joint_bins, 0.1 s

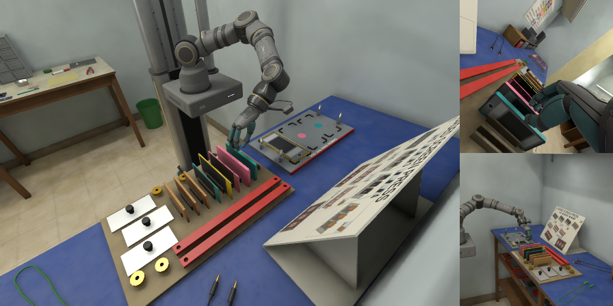R joints 132 -71 109 87 14 54 83, 537 -120 887, 0 -26 -97, 1 -97 26, 15, tips 13 25 104, 20 53 105, 5 53 105. Torso joints 522. Base. Camera 945 -419 1288, -64 41 -64, 60 80 -9

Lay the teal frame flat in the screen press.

129 124 130 128 130 126 130 48 128 128 128 128 128 128 128 128 128 128 128 128 128
